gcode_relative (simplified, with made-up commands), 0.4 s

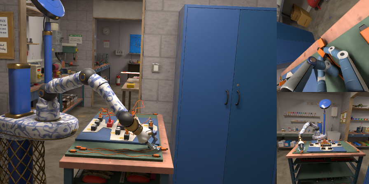R 768 31 32, 56 49 -66, -51 -42 -75, 22, tips 0 28 101, 14 2 147, -14 1 147. Base. Camera 1150 -1338 555, -34 93 -15, 93 35 4

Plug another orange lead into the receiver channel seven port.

G91 G1 X-2.6 Y2.7 Z45.7 A-1.7 B-0.3 C0.7 S6.5
M100 (thumb) 0.0 0.1 0.9
